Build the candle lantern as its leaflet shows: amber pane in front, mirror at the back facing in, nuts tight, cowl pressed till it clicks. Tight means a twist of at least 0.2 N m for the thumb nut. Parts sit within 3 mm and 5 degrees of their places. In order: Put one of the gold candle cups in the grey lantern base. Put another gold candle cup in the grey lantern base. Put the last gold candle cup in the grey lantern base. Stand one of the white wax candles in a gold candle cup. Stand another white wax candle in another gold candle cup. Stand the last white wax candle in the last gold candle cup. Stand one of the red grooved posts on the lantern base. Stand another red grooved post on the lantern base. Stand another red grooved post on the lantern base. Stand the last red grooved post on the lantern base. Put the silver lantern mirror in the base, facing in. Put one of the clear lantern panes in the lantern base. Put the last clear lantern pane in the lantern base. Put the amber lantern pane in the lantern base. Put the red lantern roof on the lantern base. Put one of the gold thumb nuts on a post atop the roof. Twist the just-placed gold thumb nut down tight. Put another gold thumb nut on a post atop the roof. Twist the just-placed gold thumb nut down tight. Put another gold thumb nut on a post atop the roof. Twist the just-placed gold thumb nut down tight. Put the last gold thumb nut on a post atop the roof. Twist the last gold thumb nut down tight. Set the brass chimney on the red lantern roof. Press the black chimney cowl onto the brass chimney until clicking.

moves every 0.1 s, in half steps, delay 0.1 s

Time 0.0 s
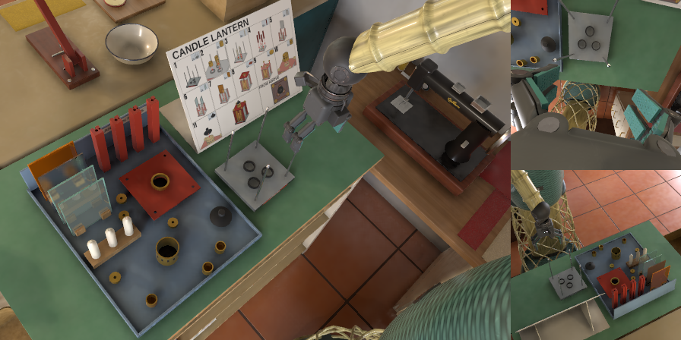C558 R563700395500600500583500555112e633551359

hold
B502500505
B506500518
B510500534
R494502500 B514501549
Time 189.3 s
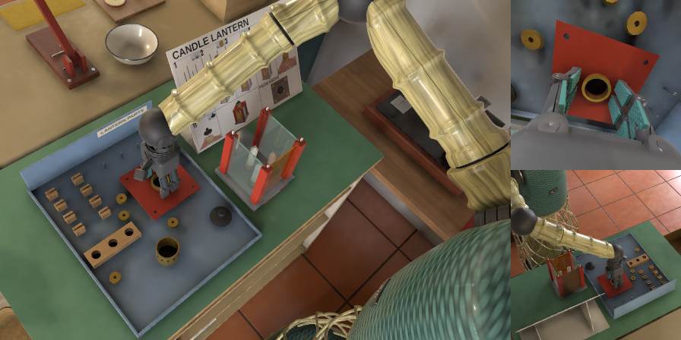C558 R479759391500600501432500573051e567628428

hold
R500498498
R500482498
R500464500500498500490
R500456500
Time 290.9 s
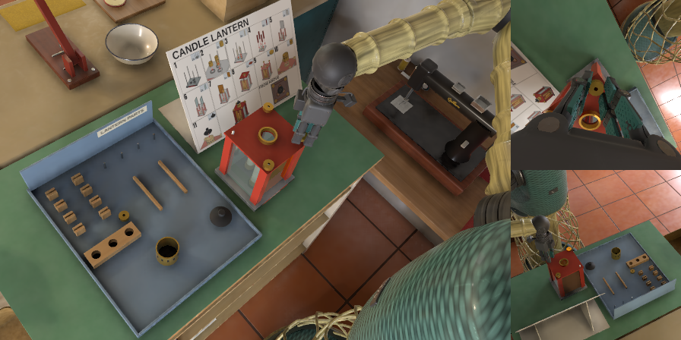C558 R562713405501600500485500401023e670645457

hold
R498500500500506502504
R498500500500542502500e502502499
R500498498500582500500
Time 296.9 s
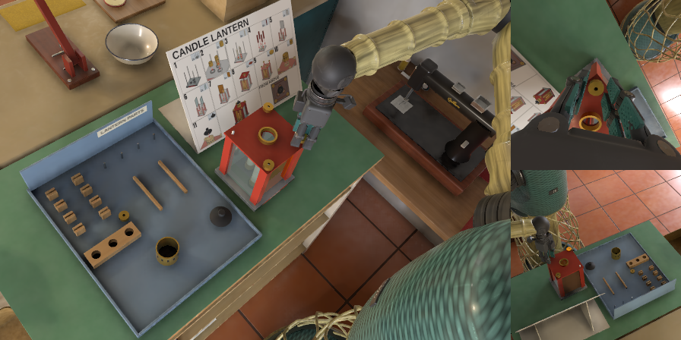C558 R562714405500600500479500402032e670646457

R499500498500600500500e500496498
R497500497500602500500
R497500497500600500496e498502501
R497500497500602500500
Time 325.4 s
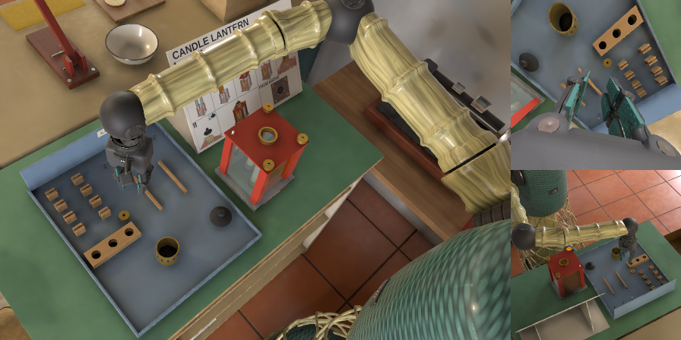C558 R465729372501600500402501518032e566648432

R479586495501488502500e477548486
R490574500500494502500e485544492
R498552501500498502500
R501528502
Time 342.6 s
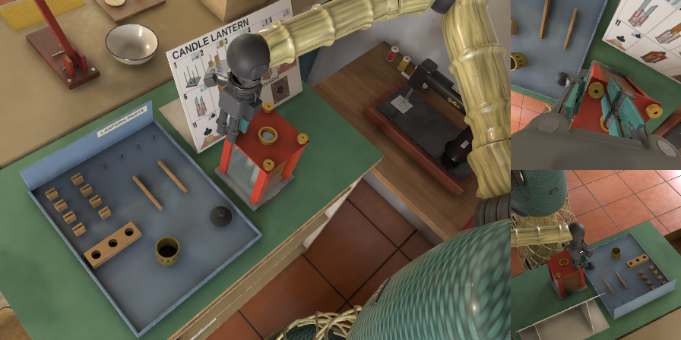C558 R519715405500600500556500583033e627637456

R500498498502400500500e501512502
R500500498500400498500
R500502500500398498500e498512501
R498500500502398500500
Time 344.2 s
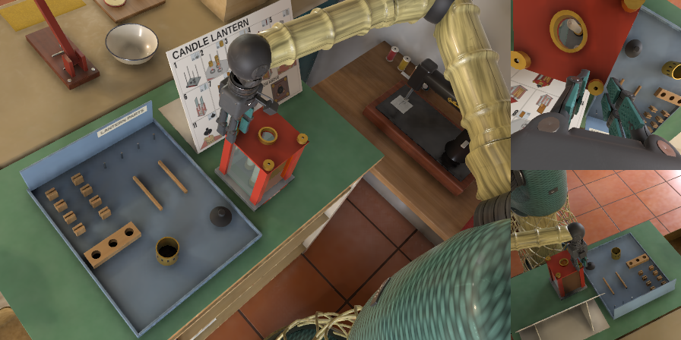C558 R520715405499600501450500413033e627645458

R500498500500418500500
R502498500500460500500
R500498498500490500500
R499500498
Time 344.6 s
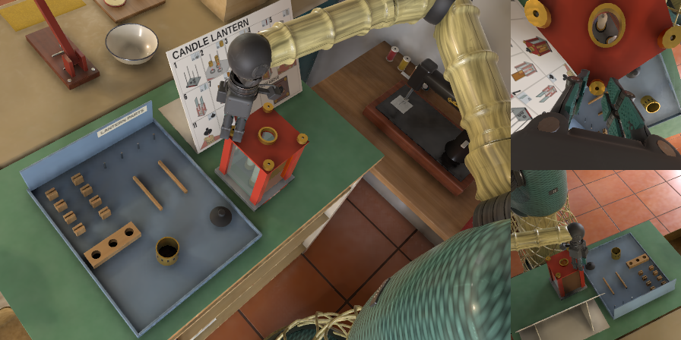C558 R520715406499600500485500401033e628646458

hold
hold
R500500500500544500485e498500500
R500500498500586500500e498500500
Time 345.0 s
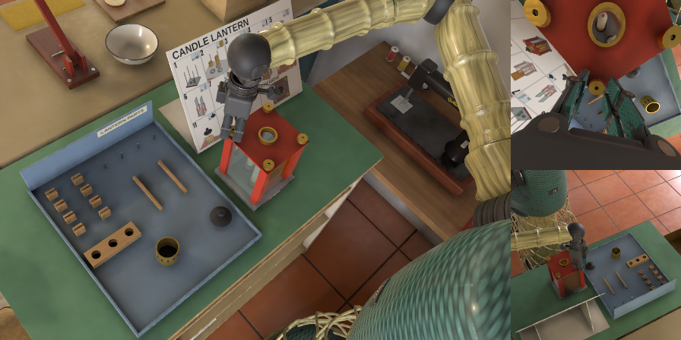C558 R520715405499600500480500402033e628646458

R499500498500600500500
R500500500498602500500e502494500
R499500498498600501500
R499500498500600502493e500492498
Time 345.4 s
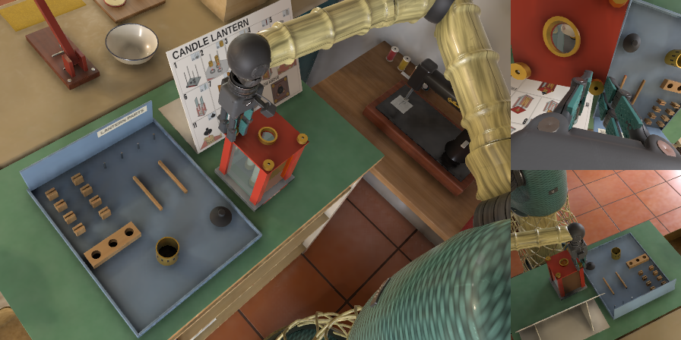C558 R520715405500600500418500443023e627645458

R496500499500600500500e497492497
R496500499500602500500e500496500
R494498500500602502500
R494498500500602502500e497488497
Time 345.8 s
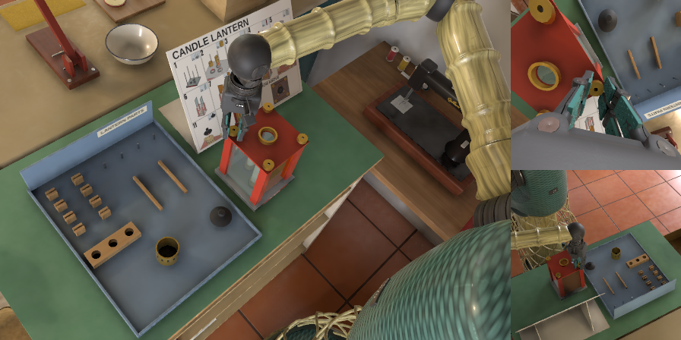C558 R520715405500600500401500517021e627643458

R494498500500602502500e499492498
R494498500500600502500e499492498
R494498500500600502500e499490498
R494498500500602502500e499490498
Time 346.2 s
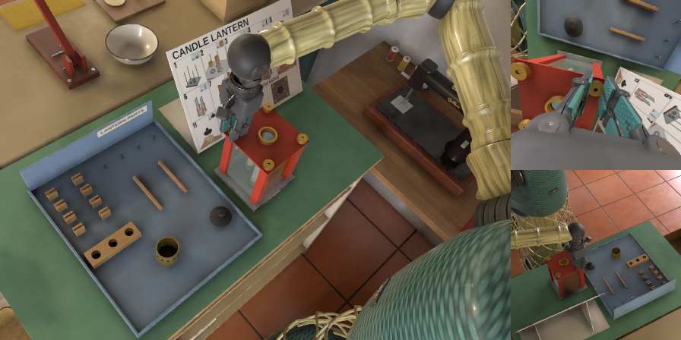C558 R520715405500600500449500586021e627641457

R494498500500602502500e499490498
R494498500501600502500e500494500
R494498500501600502500
R494498500500602502500e500488498
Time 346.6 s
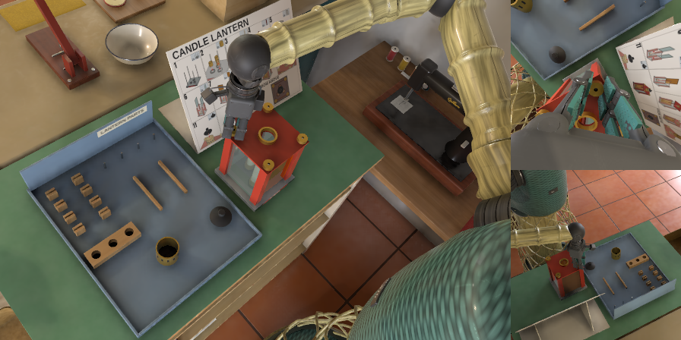C558 R520715405500600500515500599021e627639457

R494498500500602502500
R494498500500600502500e500490498
R494498500500602502500
R494498500500602502500e500492498
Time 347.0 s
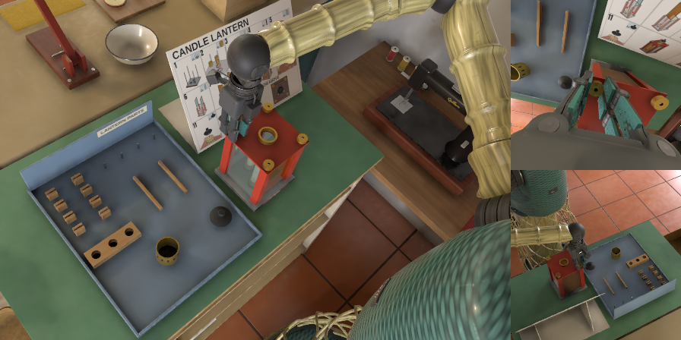C558 R520715405500600500580500560021e627637456

R494498500501602502500
R494498500501602502500e500488498
R494498500501598502512
R494498500500538502500e500494498
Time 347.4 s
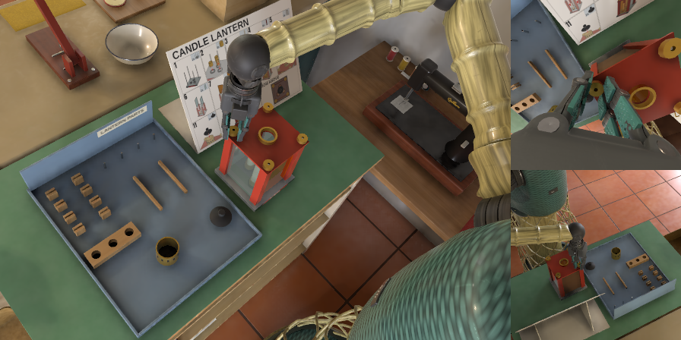C558 R520715405500600500599500486021e626634456

R494498500500456502500e503510503
R494498500501410502500
R494498500501398502500e501510502
R499500498502396500500e503518505
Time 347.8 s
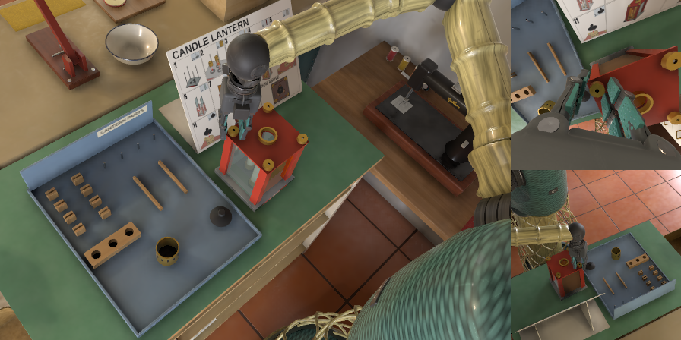C558 R519715405500600500596500529033e626635456

R502500499502398500500
R502500500500400500500e503510503
R498500500500400500500e501512502
R499500498502398499500e498510501
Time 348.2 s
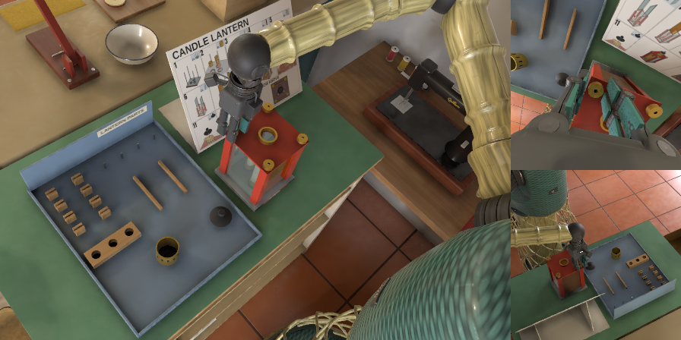C558 R520715405499600500556500583033e627637456

R500500498502398499500e498510501
R500500498500400500500e501512502
R500500500500400500500e501512502
R500498500502400500500
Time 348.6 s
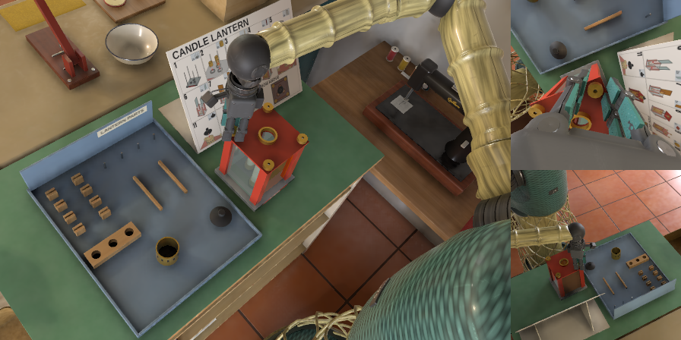C558 R520715405499600500481500598033e627640457

R500500500502400500500e501512502
R500500498502400499500
R500500500500400498500e500510502
R498498500500398500500
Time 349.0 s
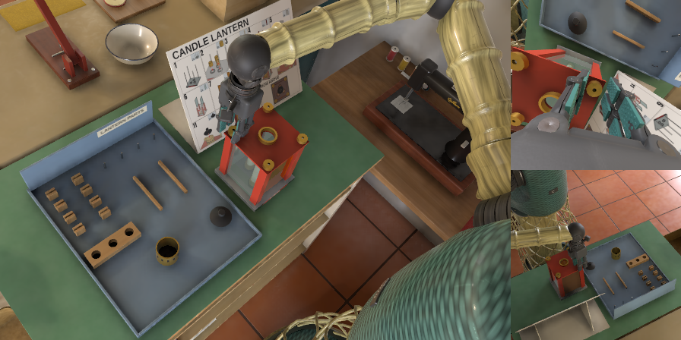C558 R520715405499600500413499549033e627642457

R500500500502398500500e503512503
R500500498502398500500
R500500498500400498500e501510502
R499498498502400499500
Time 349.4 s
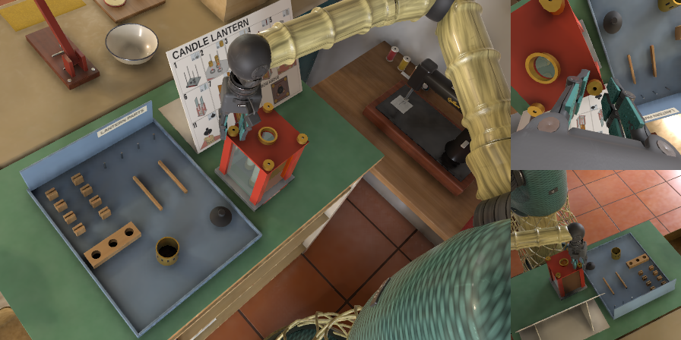C558 R520715405499600500402499483033e627643458

R499500498502400500500e501510502
R500500500500398500500
R502500500500400498500e503508503
R500498500502400500500
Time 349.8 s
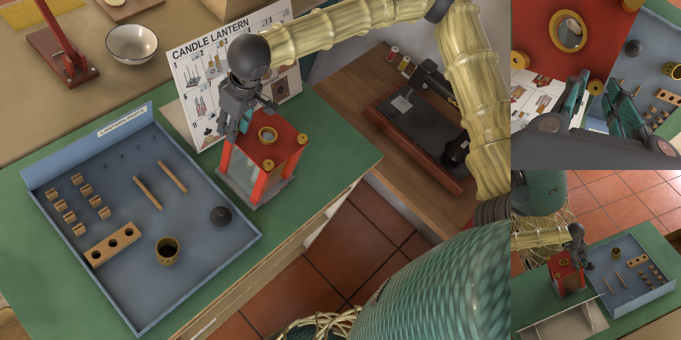C558 R520715405499600500442500419033e627645458

R499500498502418500500e498506500
R499500498500458500500
hold
hold
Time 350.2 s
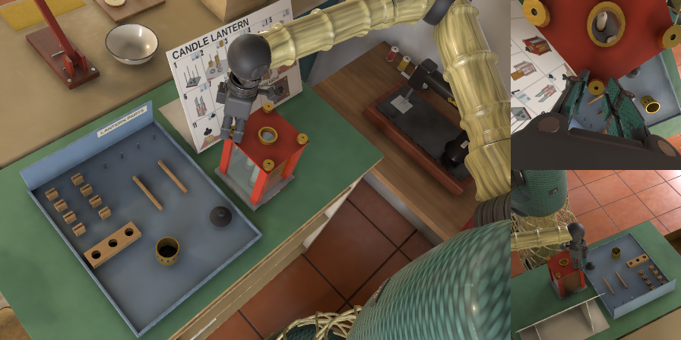C558 R519715405499600500486500401033e628646458

hold
R500500498500544500485e500500500
R500500498500586500500
R500500500500600500500e500494500
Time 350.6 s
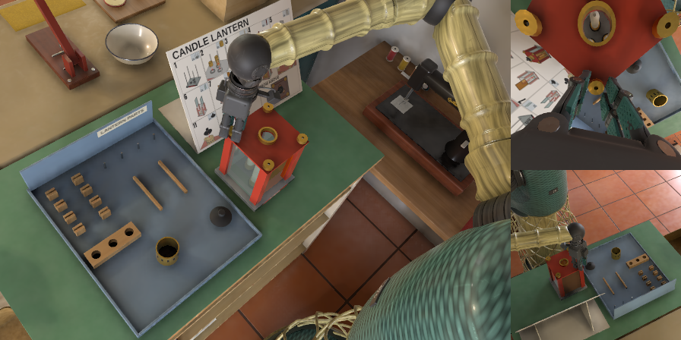C558 R520715405499600500463500407024e628646458

R500500500498602500500
R499500498498602500500e497490497
R499500498500600500493e497492497
R497500497500600502504e502498500
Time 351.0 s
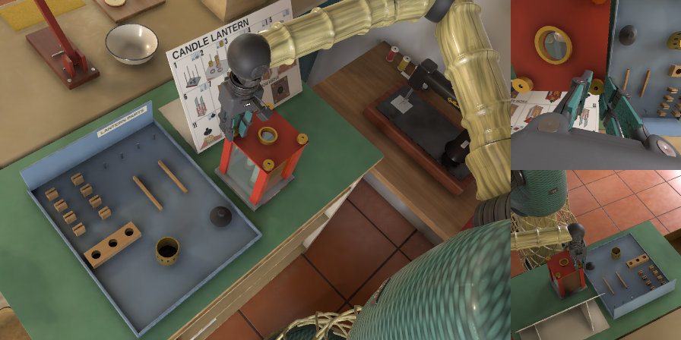C558 R520715406500600501405500468023e627644458

R497500497500602502500
R497500497498602501500e497490497
R495500497498600501500e502498500
R495498497500600502500
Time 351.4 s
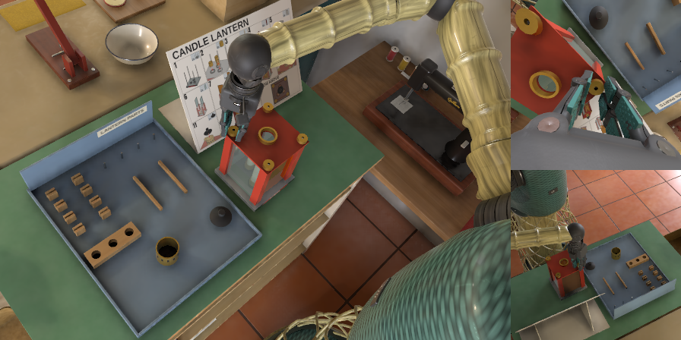C558 R520715406500600500407500536023e627642457

R493498496500600502500e497488497
R493498496500602502500e500498500
R492498498500602502500e500496500
R494500500500602502500e499488498
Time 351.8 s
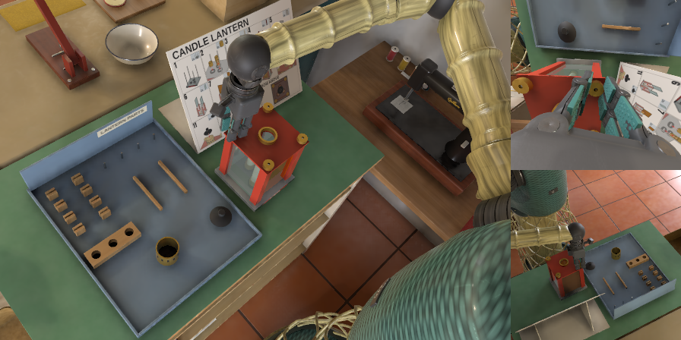C558 R520715405500600500458500591022e627641457

R494500500499600504500e502492499
R494500500500602502500
R494498500500602502500e500490498
R494498500500602502500
